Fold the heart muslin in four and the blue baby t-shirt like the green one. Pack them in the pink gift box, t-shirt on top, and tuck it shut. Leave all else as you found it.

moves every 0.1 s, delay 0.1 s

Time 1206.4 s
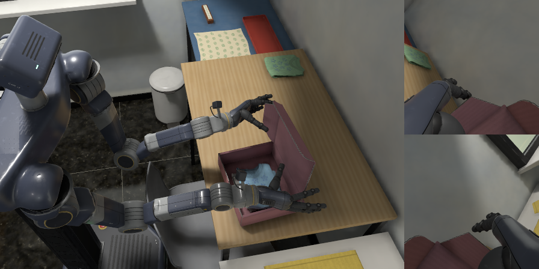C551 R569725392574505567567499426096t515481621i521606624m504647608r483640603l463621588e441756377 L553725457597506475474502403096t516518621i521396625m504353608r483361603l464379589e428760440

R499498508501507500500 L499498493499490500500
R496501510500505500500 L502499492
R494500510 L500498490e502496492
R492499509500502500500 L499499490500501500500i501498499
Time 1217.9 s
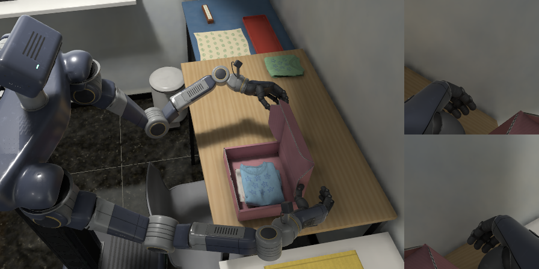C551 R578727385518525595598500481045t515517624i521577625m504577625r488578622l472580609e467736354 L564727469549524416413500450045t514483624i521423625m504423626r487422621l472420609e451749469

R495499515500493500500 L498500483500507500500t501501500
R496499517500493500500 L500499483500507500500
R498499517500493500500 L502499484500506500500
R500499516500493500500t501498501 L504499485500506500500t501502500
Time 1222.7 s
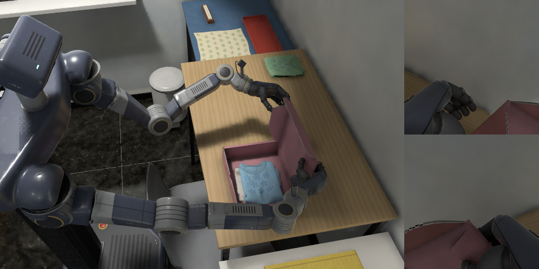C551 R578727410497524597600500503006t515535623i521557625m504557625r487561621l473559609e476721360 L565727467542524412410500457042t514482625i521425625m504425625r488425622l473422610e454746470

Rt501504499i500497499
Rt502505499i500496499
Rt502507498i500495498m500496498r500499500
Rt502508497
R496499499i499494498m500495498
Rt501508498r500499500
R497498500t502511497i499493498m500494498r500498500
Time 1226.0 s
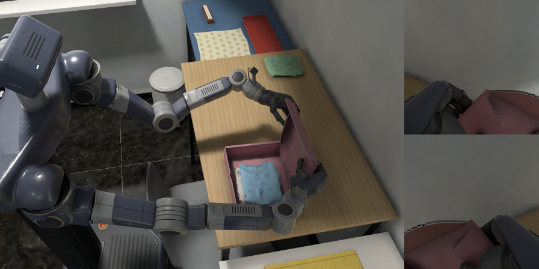C551 R578727410497524597600500503010t515532624i521558625m504557626r487558622l473559609e475721360 L571727452529524407404500470025t515475623i521436624m504435624r488436622l472434610e460739468

L499499498t501494499i500502499m500502500l500502499
Lt501493499i500503499
Lt501492498i500503499m500503500r500501500l501501500
Lt501491499i500504500
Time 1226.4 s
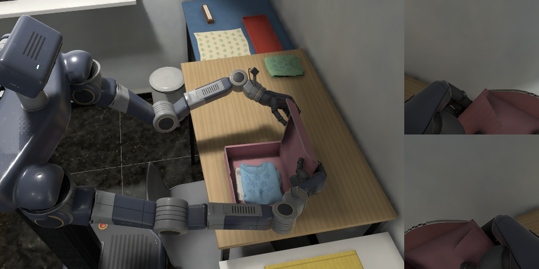C551 R578727410497524597600500503010t515532624i521558625m504557626r487558622l473560609e475721360 L572727452529524407404500470021t515473624i521437624m504437624r488436622l472435609e461739468

Lt501490498i500504499m500503499r500501500
Lt501490498i500505499m500504499r500502499
Lt501490497i500507498m500505499l500502500
Rt500501500m500499499 Lt501490497i500507498
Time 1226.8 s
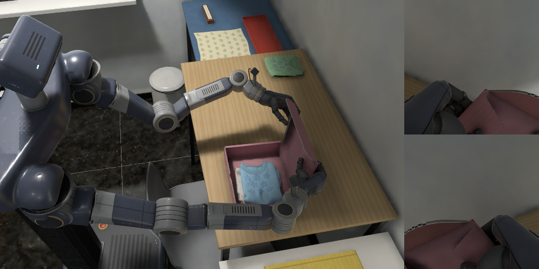C551 R578727410497524597600500503010t515532624i521558625m504557626r487558621l473560609e475721360 L572727452529524407404500470015t515469623i521439624m504438624r488437621l473436609e461739468

Lt500489497i500507498m501505499l500501500
Lt500489497i499507498m501505498l500501500
Lt501489497i499508498m500505498
Lt501488496i499508498m500505498
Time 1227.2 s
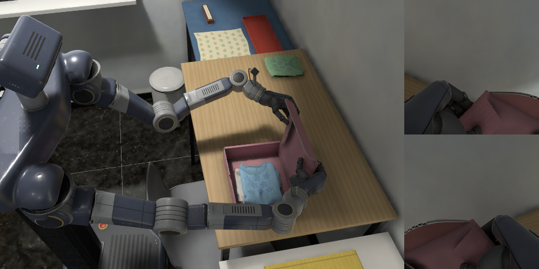C551 R578727410497524597600500503011t515531625i521558625m504557625r487558621l473560609e475721360 L572727452529524407405500470008t515465622i521442624m504442624r488438621l473437609e461739468

Lt501488496i500508498m500505499r500501500l500501500
Lt501487496i500508498m500505499
Lt501486495i500509497m500506498l500501500
R495499499500500498500 L495499499501500498500t501485495i499510497r500501500l500501500
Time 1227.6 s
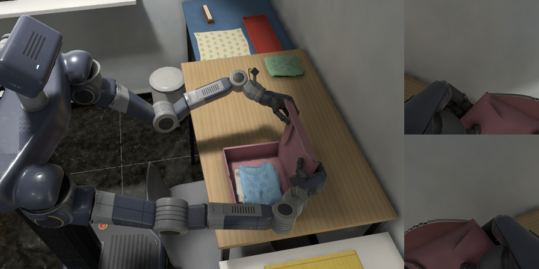C551 R578727410497524597600500503011t515531625i521558625m504557625r487558621l473560609e475721360 L572727452529524407405500470003t516462622i521445624m504444624r488439621l473438609e461739468

R491499499501500495500 L491500498501500495500t501488496i500508497m501506498
R486500498501500491500 L487501498501500491500t500493498i500505498m501504499
R482501498502500488500 L483502497501500488500t500496499i500503499m500503500r500499500
R479503498502500486500 L480503496502500486500t499498499i500502499m500502499
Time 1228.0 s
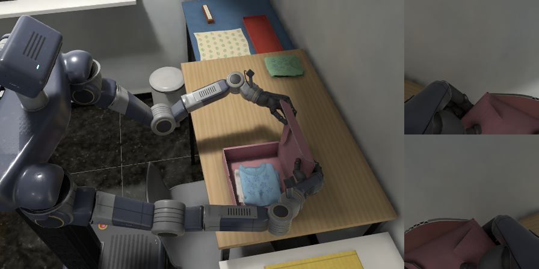C551 R575727409499524597600493503011t515531625i521558625m504557625r487558621l473560609e472728361 L569727451531523408405507470003t516463623i521445624m504445624r488440621l473439609e458743467

R477504497502500485500e482527502 L478505496502500485500t499499500i500501500m500502499
R478505497502500485500 L479506496502500485500t499500500m500501499r500499501
R480505497502500485500 L480506497502500485500t499501500i499500500
R483505498502499487500 L483507497502501487500t499501500
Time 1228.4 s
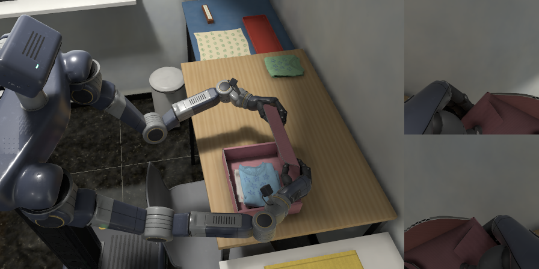C551 R567729408504520598596471502012t515531625i521558625m504558626r487558622l473560609e464740363 L561728450536519409409529470006t515465623i521444625m504444625r488439621l473439609e449751463

R486505499502499490500 L486507497501501490500i500501500
R491504499501500494500 L491505498501500494500t499499500r500501500
R495502500 L496502498500500497500t500495499i500504499
hold
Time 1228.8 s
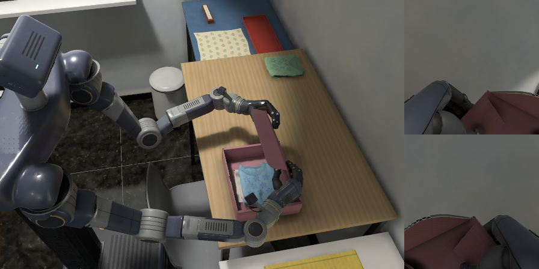C551 R562731407507517598590457501012t515531625i521559625m504558626r487558622l473560609e459745364 L555730449538515409414543471009t515467624i521443626m504443625r488438622l473439609e444755461

Lt500496499r500501500
L499500499t499498499i500502499
Lt499499500
R496501500501499497500 L496502499501500498500
